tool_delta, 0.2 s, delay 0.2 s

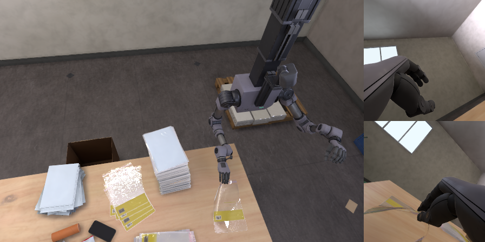R 399 1521 590, 6 69 -73, 6 -73 -68, 0, tips 14 37 125, 21 50 126, 5 49 126, -11 47 122, -28 49 110. L 941 1171 607, -50 45 -74, 2 86 50, 40, tips 15 -19 124, 23 -74 126, 5 -75 125, -13 -75 122, -34 -75 109. Base. Camera 1608, 5 81 59, 100 -6 0

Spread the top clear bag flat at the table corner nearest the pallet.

R499467500502501498500t501509497i500495498m500497498r500500500l500500500 L500499500500500500501t500500500i500500500m500500500r500500500l500500500 B500500500
